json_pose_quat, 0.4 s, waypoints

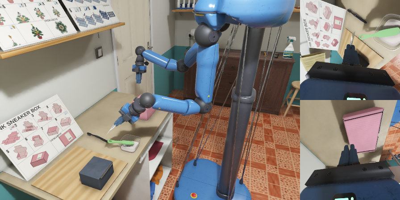R 603 -68 217, 3 20 -98, -100 2 -3, 6. L 460 452 205, 74 15 -66, -65 -13 -75, 0. Base. Camera -97 1209 807, 38 -80 -46, -91 -42 -3
{"right": {"position": [0.603, -0.068, 0.217], "rotation": [0.079, -0.698, 0.709, 0.060], "gripper": 0.006}, "left": {"position": [0.460, 0.452, 0.205], "rotation": [0.318, -0.704, 0.579, -0.260], "gripper": 0.000}, "base": [0.000, 0.000, 0.000]}

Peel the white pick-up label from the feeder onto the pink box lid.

{"right": {"position": [0.603, -0.069, 0.217], "rotation": [0.081, -0.697, 0.710, 0.061], "gripper": 0.008}, "left": {"position": [0.510, 0.345, 0.203], "rotation": [0.317, -0.704, 0.579, -0.262]}}
